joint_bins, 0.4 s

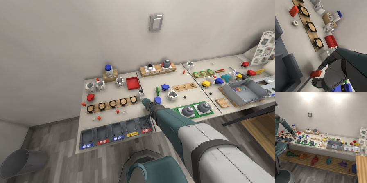R joints -86 16 126 -1 -25, 99 497 33, 26 7 -96, -27 96 0, 16, tips 15 25 124, 15 69 125, 7 43 75. Torso joints 492. Base. Head 76 55. Camera -43 243 633, 14 56 -82, 97 -24 0

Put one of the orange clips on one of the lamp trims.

128 128 128 128 128 24 128 131 128 128 125 128 128 128 128 128 128 128 128 128 128
